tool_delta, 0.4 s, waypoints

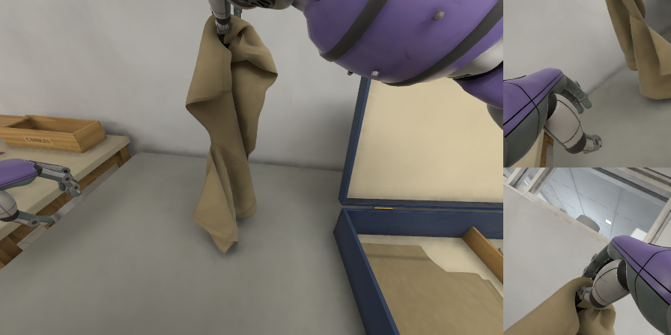R -50 10 420, -16 68 71, -14 -73 67, 3, tips 16 41 123, 21 60 124, 4 59 125, -13 56 122. L -358 283 272, 13 94 31, -36 34 -87, 45, tips 15 -17 124, 21 -77 125, 4 -77 125, -12 -77 122. Base. Head 3 36. Camera 535, 0 59 81, 100 0 0

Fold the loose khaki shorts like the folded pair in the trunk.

R499531479494500500497t500508497i499496499m500498499r500500500 L500500500t500499500i500500500m500501500r500501500 B500500500 E500501
